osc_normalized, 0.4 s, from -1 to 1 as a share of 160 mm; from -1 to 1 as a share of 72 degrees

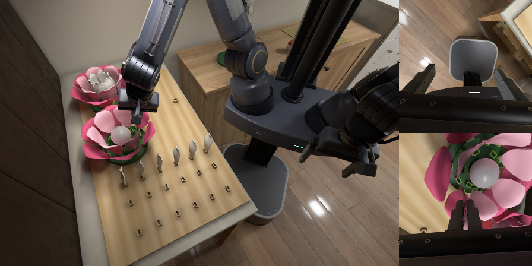R 333 -482 172, -6 -37 -93, 53 -80 28, 6. L 302 100 203, 0 0 -100, 0 -100 0, 100. Base. Camera 666 -121 684, -55 -22 -80, -39 92 2

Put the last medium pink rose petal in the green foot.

[0.003, -0.005, -0.146, -0.005, 0.006, 0.008, 0.88, 0.000, 0.000, 0.000, 0.000, 0.000, 0.000, -0.82, 0.000, 0.000, 0.000]
